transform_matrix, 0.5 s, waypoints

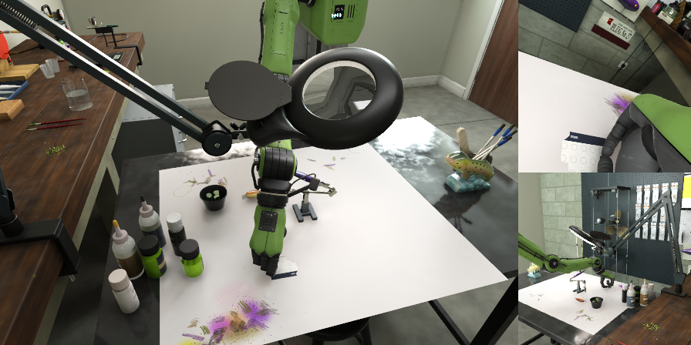R 691 -339 4, -1 0 -100, 91 -41 -1, 0, tips 17 38 106, 19 54 108, 7 44 65, -10 41 59. Camera 1137 -438 582, -80 13 -58, 18 98 -3
matrix: 0.413 0.911 -0.005 0.691 0.911 -0.413 0.003 -0.339 0.001 -0.006 -1.000 0.004; gripper: 0.000; thumb: 0.017 0.038 0.106; index: 0.019 0.054 0.108; middle: 0.007 0.044 0.065; ring: -0.010 0.041 0.059

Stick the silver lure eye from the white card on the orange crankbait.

matrix: 0.417 0.909 -0.003 0.692 0.909 -0.417 0.003 -0.339 0.001 -0.004 -1.000 0.010; thumb: 0.018 0.042 0.104; index: 0.019 0.051 0.106; middle: 0.007 0.045 0.065; ring: -0.010 0.041 0.058
